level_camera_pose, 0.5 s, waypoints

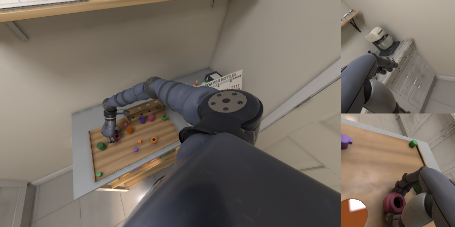R -341 678 294, 0 100 0, -22 0 -98, 38, tips 15 18 125, 24 71 126, 6 71 125, -10 40 66, -21 39 59. L -553 317 -188, -33 94 10, 90 34 -26, 96, tips 15 12 123, 21 -106 124, 4 -106 125, -13 -107 122, -28 -104 102. Base. Head -54 55. Camera 703, 0 82 57, 100 0 0
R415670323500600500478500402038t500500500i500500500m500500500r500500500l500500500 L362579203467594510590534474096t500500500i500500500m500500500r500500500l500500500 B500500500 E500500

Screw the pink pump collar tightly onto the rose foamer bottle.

R415670324500600500478500402019t503532490i498484495m499484494r500500495l501501495 L361579203467594509590534473096 B500500499
